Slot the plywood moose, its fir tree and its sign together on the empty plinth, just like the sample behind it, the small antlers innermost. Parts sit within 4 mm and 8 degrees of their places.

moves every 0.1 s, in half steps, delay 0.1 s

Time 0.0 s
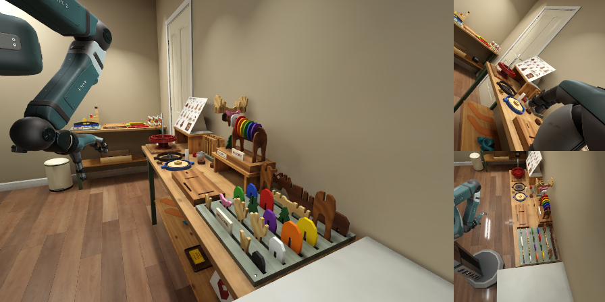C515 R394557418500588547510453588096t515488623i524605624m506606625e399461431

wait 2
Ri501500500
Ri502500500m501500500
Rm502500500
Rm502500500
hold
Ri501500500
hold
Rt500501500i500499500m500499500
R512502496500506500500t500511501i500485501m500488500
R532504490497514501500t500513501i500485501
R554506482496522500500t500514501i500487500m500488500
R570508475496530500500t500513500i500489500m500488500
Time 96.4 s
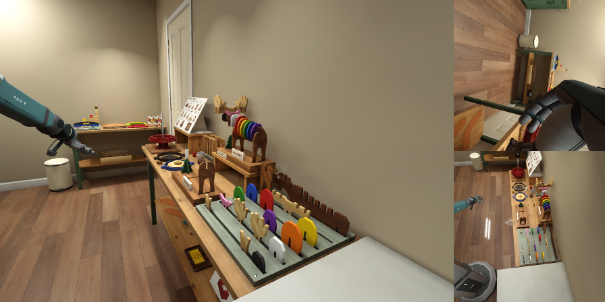C515 R353567481548566558422500563024t515527624i524566625m506567626e359494354

B516500482
B520500479
R501500502 B524500475
B528500470
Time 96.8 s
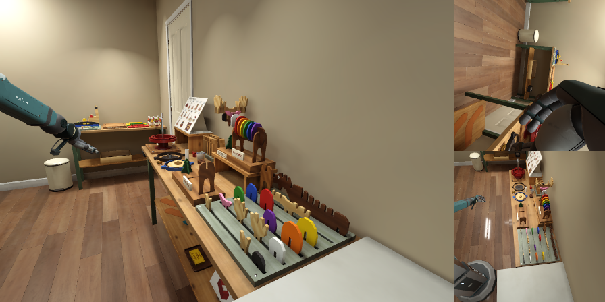C515 R355567485551566556426500567024t515527624i524566625m506567626e355494358

B532499466
B535499462
R500500500 B539499459
B543499456
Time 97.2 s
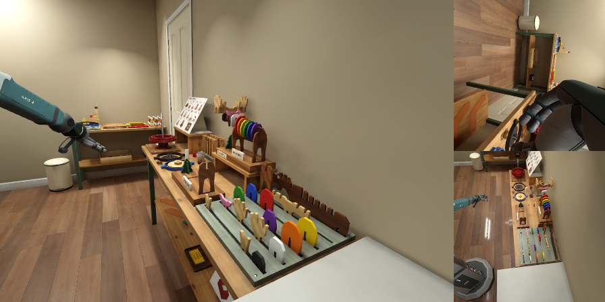C515 R363567491556566550433500574024t515527624i524566625m506567626e349494366

B546498452
B549498448
R503500500 B552497446
B555497444
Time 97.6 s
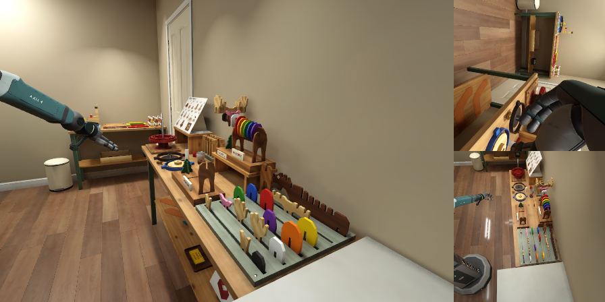C515 R374567500563566542444500583024t515527624i524566625m506567626e342494378

B558497441
B560496439
B562496436
B565496435
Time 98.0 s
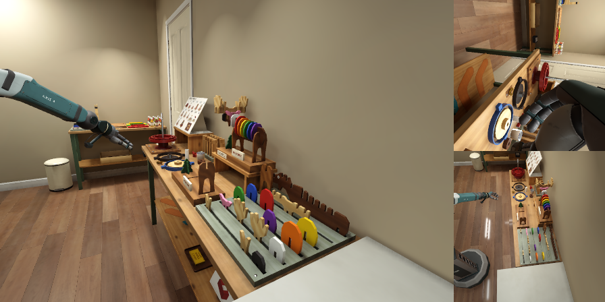C515 R390567507569566529461500592024t515527624i524566625m506567626e336494394

R499500502500500500500 B567495434
B569495431
R502502501 B570495431
B571495430
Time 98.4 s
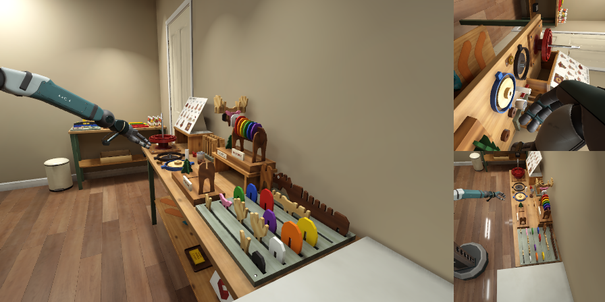C515 R409567513574566514481500598024t515527624i524566625m506567626e333494413

B573494428
B574494428
B574495429
B575494428
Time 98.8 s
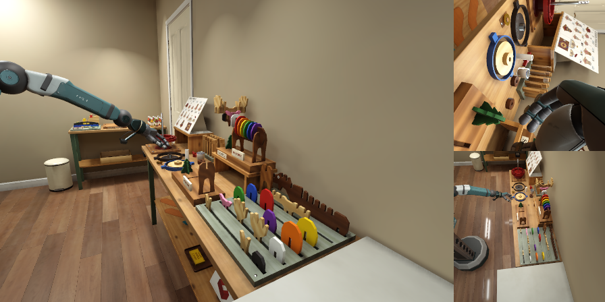C515 R430567514575566497503500600024t515527624i524566625m506567626e334494434

B575494425
B575494427
B575494428
B574494427
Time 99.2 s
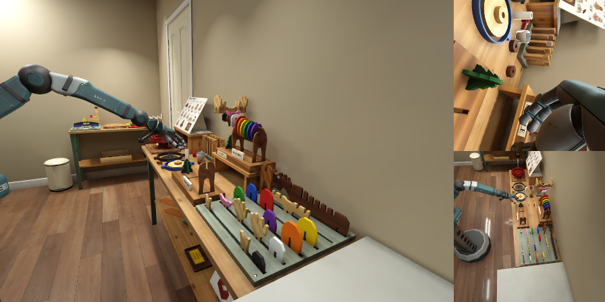C515 R452567511573566480526500596024t515527624i524566625m506567626e340494455

B573494429
B572494430
B572495431
B571495432
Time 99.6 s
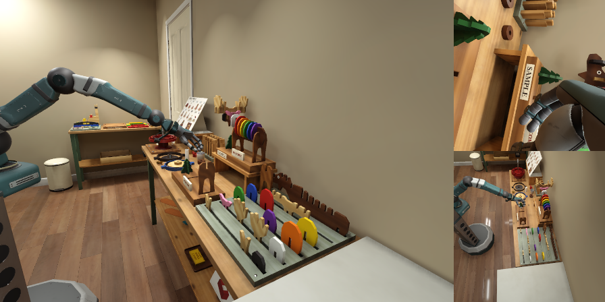C515 R472567502566566464548500588024t515527624i524566625m506567626e350494474

B569495433
B567495435
B565495438
B563496441
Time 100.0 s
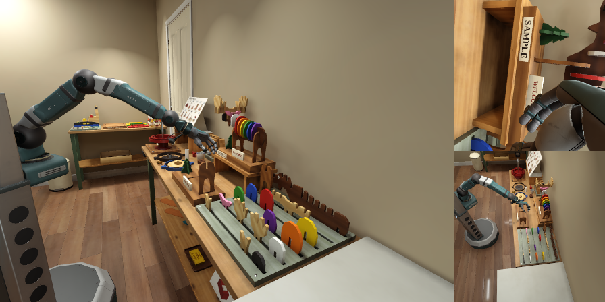C515 R489567490557566451565500576024t515527624i524566625m506567626e363494488

B561496444
B558497446
B555497449
B553497451
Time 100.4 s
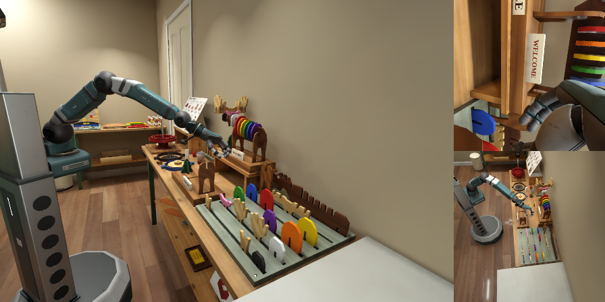C515 R501567478547566441578500563024t515527624i524566625m506567626e377494498

B550497454
R500500500 B546498458
B543498462
B540498464
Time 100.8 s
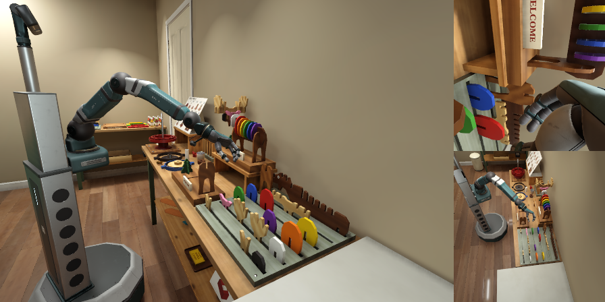C515 R509567465537566435587500550024t515527624i524566625m506567626e389494505

R500498500 B536499468
B533499473
B529499475
R500500500 B525500478
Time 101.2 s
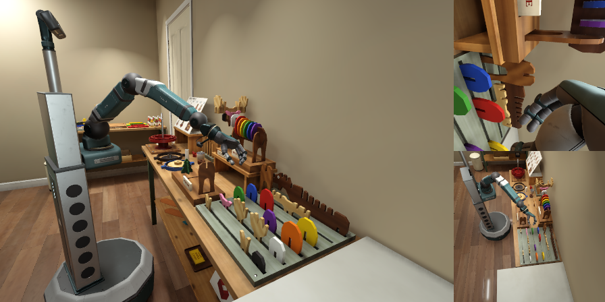C515 R513567456530566431592500540024t515527624i524566625m506567626e398494508

R500500500 B521500484
R499500502 B518500485
B514500488
B510500491
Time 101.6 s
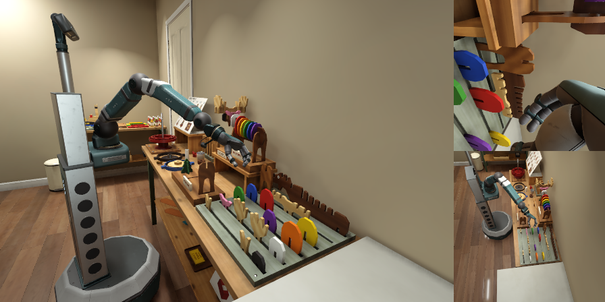C515 R516567452526566429594500535024t515527624i524566625m506567626e403494510

B505500494
hold
hold
R521498513500496500500 B500500500
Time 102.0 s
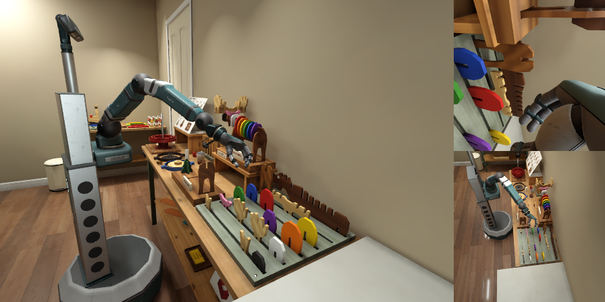C515 R517567451525566429594500534024t515527624i524566625m506567626e404494511

R545496527500494500500
R564494539500492500500
R574492546500490500500
R581494551502490501500
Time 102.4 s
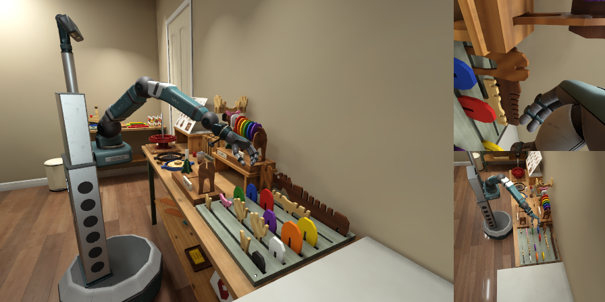C515 R528566458529566431592500539025t515527624i524566625m506567626e411501513

R584498553502490501500
R581510551501490498500
R573526548501490498500
R549550533
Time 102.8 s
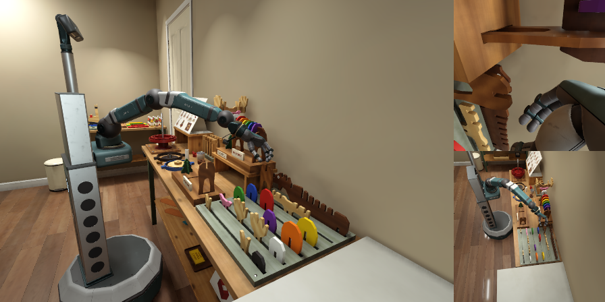C515 R545567468533567434589500545025t515527624i524566625m506567626e421518515

R524566516
R507560505
R501548503
R499526502
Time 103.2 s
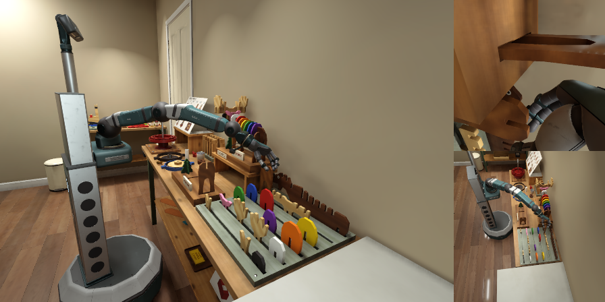C515 R550580471535567434588500547025t515527624i524566625m506567626e424526515

hold
R500498500
hold
hold
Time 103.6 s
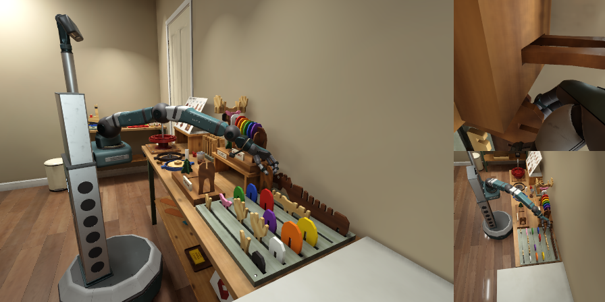C515 R550582472535567434588500547025t515527624i524566625m506567626e425527515

Rt500506500i500495500m500494500
hold
R500498500i500495500m500494500
Rt500505500i500495500m500494500
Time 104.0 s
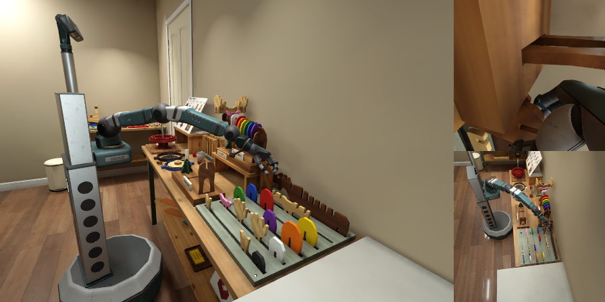C515 R550582472535567434588500547015t515532624i524562625m506562626e425527515

Rt500504500i500495500m500494500
Rt500504500i500494500m500494500
Rt500501500i500494500
Rt500500499i500494500m500499499
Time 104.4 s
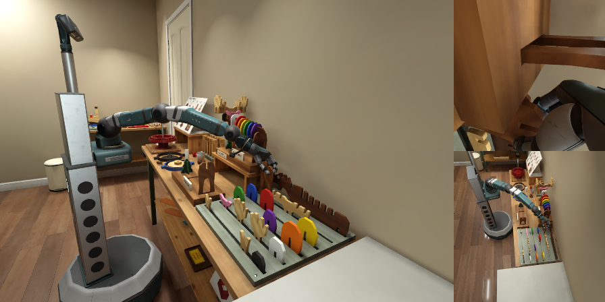C515 R550582472535567434588500547007t515535625i524556626m507556626e425526515

Rt501505498i499499499m500497498
Rt501510497i499498498m500496498
Rt501514496i499497498m499495498
Ri499495498m499494498
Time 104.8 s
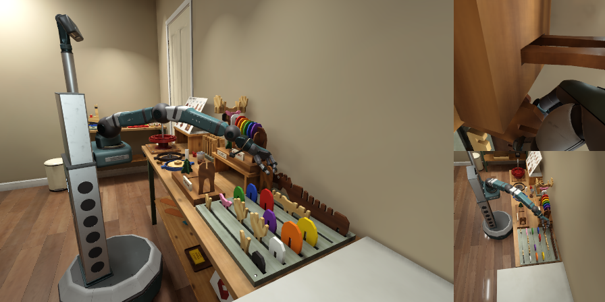C515 R550582472535567434588500547005t515535624i524555625m507555626e425526515

hold
Rt501511497
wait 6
R500496500
R500478500
R500456500
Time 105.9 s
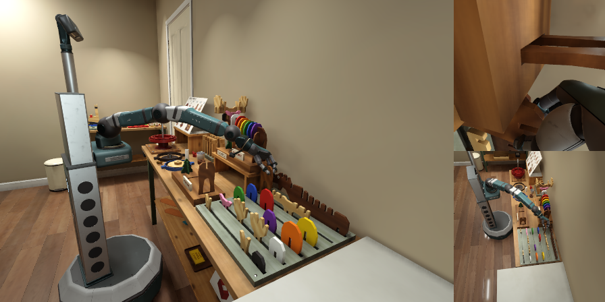C515 R550581472535567434588500547004t515536624i524555625m506555626e424526515

R497432497
R497414492
R496400490
R494396489500502500500
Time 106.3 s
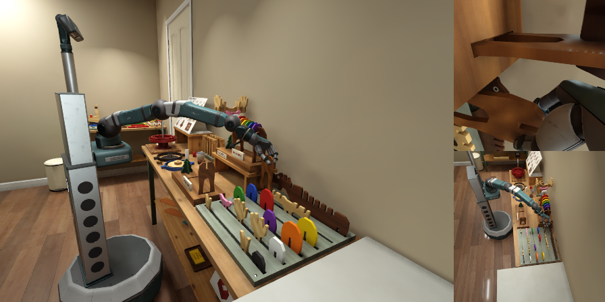C515 R550565471535567434588500547004t515536624i524555625m506555626e423521515

R487394490
R476400494
R459418505
R440442514500500500500
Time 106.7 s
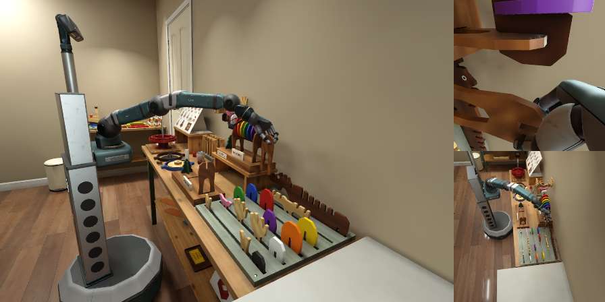C515 R546543469534567434589500546004t515536624i524555625m506555626e418510515

R423464524
R411488532
R402506537
R398516538
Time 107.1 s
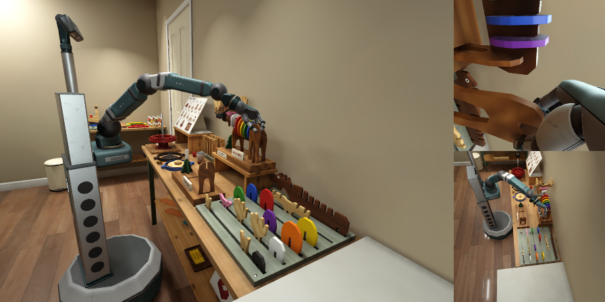C515 R529537475535566433589500546004t515536624i524555625m506555626e400486521

R398520538
R398522536501500503500
R399524534
R400524532
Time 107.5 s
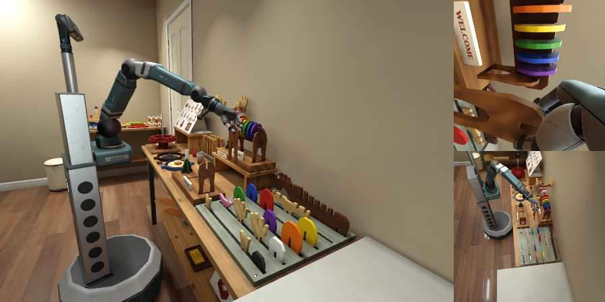C515 R506541483535566434589499546004t515536624i524555625m506555626e382473527

R399526529
R400528528
R408528524
R419526518
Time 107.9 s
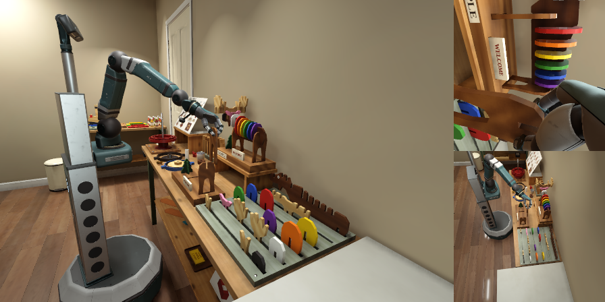C515 R484546490535566434589499546004t515536624i524555625m506555626e365466532

R443520511
R474510504
hold
hold
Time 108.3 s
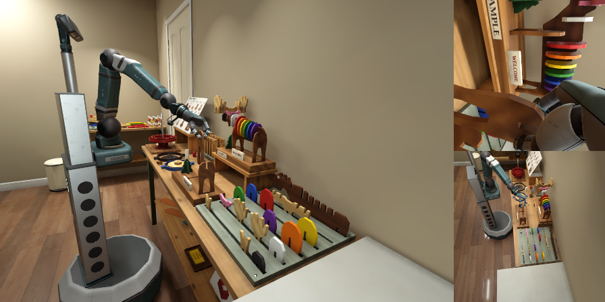C515 R474549492535566434589500546004t515536624i524555625m506555626e360465534

hold
B500500502
B498500507
B495500516
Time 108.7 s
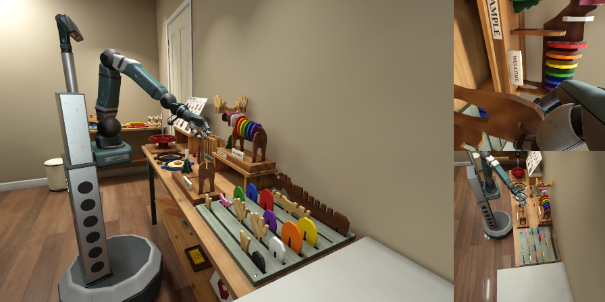C515 R475549493534567434589500546004t515536624i524555625m506555626e360465534

B493500525
R499500502 B491500533
B488500540
B486499548
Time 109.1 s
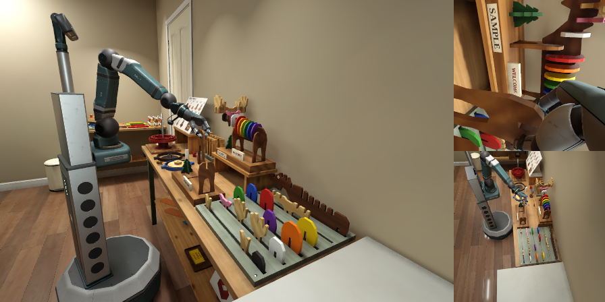C515 R475549502540567437584500554004t515536624i524555625m506555626e356465534

R498498499 B485499554
B483499559
B481499564
B480499570
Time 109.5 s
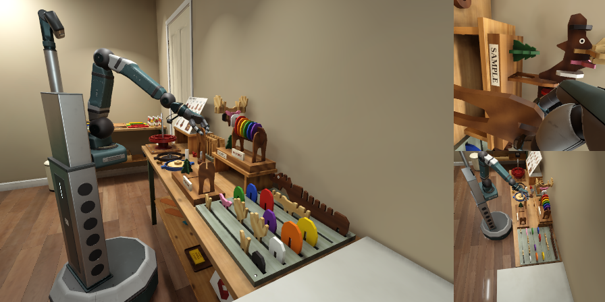C515 R472549522550567445574500567004t515536624i524555625m506555626e350465532

B479499575
R500500503 B478498578
B477498580
B476498580
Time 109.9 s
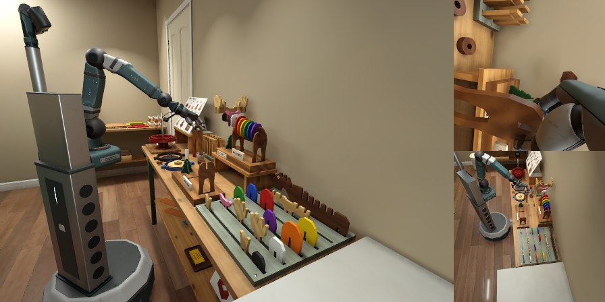C515 R463549547562567458556500583004t515536624i524555625m506555626e342465529

B476498580
Rt500511497 B477498581
B477498580
B477498578
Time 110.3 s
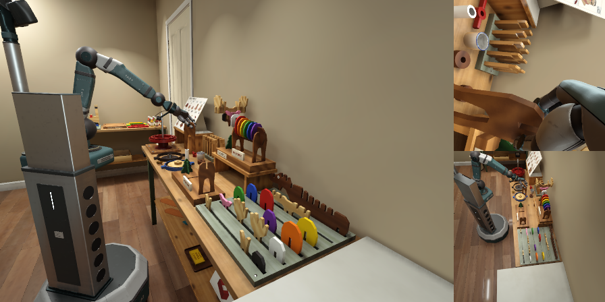C515 R448549571570567474534500594004t515536625i524555625m506555626e335465523

B478498575
B480498571
B481498567
B482499561
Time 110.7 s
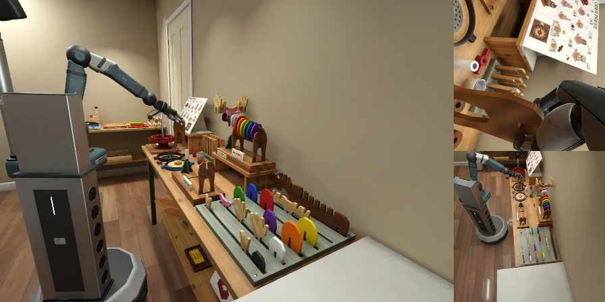C515 R429549588574567491512500599004t515536625i524555625m506555626e330465516

R500500500 B484499556
B486499550
R500500502 B488499544
B490499535
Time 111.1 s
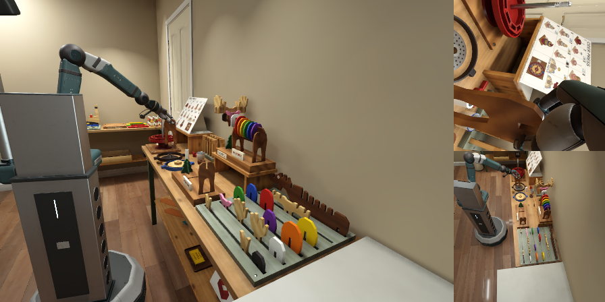C515 R413549598574567503495500600004t515536625i524555625m506555626e327465511

B492499527
R500500500 B495499520
B497499511
R502500500
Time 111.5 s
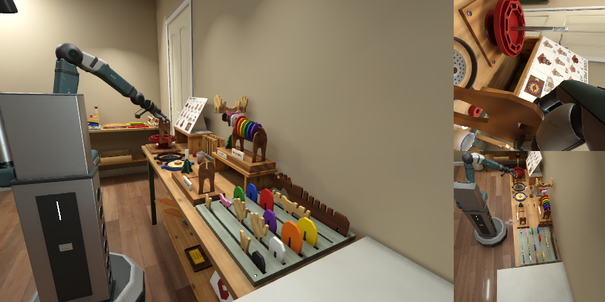C515 R406549601574567509488500599004t515536625i524555625m506555626e326465509

R502500500 B496499501
B490499502
B484499501
B478499499
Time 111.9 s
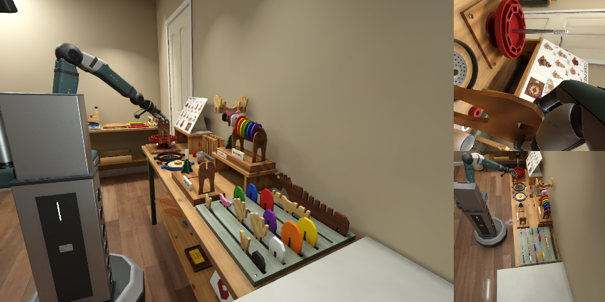C515 R405549600574567509487500599004t515536625i524555625m506555626e327465505

B473500498
B468500497
B463500499
B457500500
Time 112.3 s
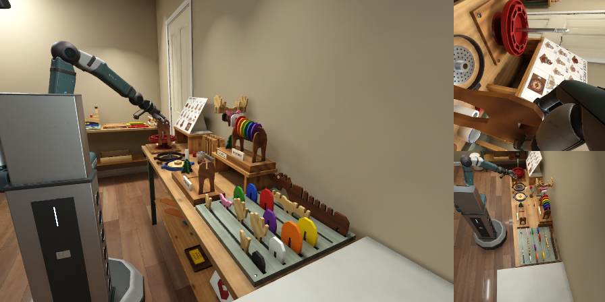C515 R409549589574567510486500599004t515536625i524555625m506555626e332465493

B452500500
B448500501
B445500501
B441500502
